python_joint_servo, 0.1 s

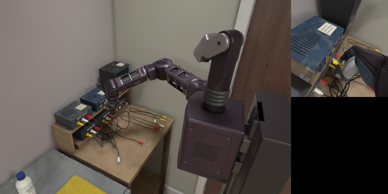R joints 92 46 -110 86 64 -75 153, 593 -285 957, 42 25 -87, -8 -95 -31, 2, tips 16 29 90, 15 48 92, 5 38 53, -8 36 47, -18 35 43. Torso joints 709. Base. Camera 56 538 1619, 30 -80 -51, -93 -37 3
arm.servo_j([1.610, 0.805, -1.924, 1.498, 1.113, -1.301, 2.676])
arm.gripper.move(0.002)
arm.move_thumb(0.016, 0.029, 0.090)
arm.move_index(0.015, 0.048, 0.092)
arm.move_middle(0.005, 0.038, 0.053)
arm.move_ring(-0.008, 0.036, 0.047)
arm.move_little(-0.018, 0.035, 0.043)
torso.move(0.709)
base.move(0.000, 0.000, 0.000)

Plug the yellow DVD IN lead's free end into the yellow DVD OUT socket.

arm.servo_j([1.607, 0.797, -1.919, 1.469, 1.119, -1.286, 2.638])
arm.gripper.move(0.000)
arm.move_thumb(0.016, 0.034, 0.088)
arm.move_index(0.016, 0.042, 0.089)
arm.move_little(-0.018, 0.035, 0.042)
